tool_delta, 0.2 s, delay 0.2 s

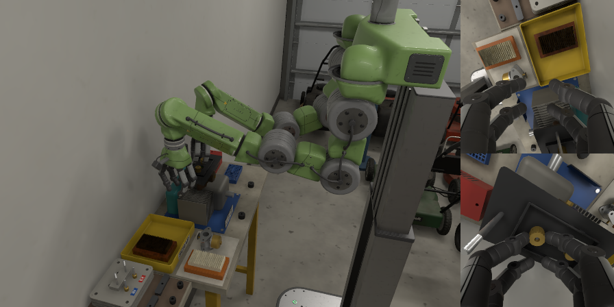R -114 694 1124, -15 99 -4, 25 0 -97, 16, tips 18 -16 147, 18 16 147, -18 13 146, -18 -12 146. L -160 662 899, 0 100 0, -82 0 58, 28, tips 18 22 147, 18 -22 146, -18 -22 146, -18 21 147. Base. Camera 1771, 0 51 86, 100 0 0

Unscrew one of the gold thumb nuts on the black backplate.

R507514500483500394484t500519491i500473487m500477489r500523489 L500500500500500500501i500500501m500500500r500500500 B500500500
